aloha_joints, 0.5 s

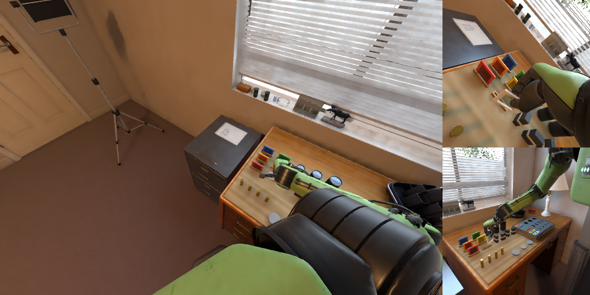R joints -32 50 115 -67 77, 319 -446 125, -3 -12 -99, 71 -70 6, 0, tips 15 39 124, 23 54 126, 7 54 125, -10 42 57. Torso joints 824. Base. Head -28 52. Camera 116 -36 812, 54 -29 -79, -47 -88 0
[-0.559, 0.878, 2.003, -1.166, 1.339, 0.00, 0.015, 0.039, 0.124, 0.023, 0.054, 0.126, 0.007, 0.054, 0.125, -0.010, 0.042, 0.057, 0.824, 0.000, 0.000, 0.000, -0.488, 0.907]

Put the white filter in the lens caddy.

[-0.724, 0.992, 2.086, -0.995, 1.297, 0.00, 0.017, 0.059, 0.116, 0.021, 0.043, 0.121, 0.005, 0.044, 0.120, -0.010, 0.043, 0.056, 0.824, 0.000, 0.000, 0.000, -0.485, 0.907]
